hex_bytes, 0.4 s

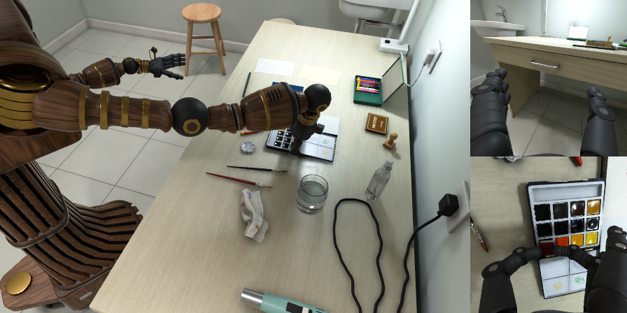R 191 751 727, -10 98 20, 31 -16 94, 16, tips 0 -20 129, 23 94 136, 0 14 131, -23 92 138. L -257 809 1288, 100 8 4, 4 1 -100, 126, tips 0 76 145, 23 -74 147, 0 -74 147, -23 -74 147. Camera 1599, -1 74 67, 100 1 0

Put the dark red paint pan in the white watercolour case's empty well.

7D87CF8008487BA7D4FC88008008008008008008008008008008008007FF8078127FE800800000800800800800800800800800800800800800
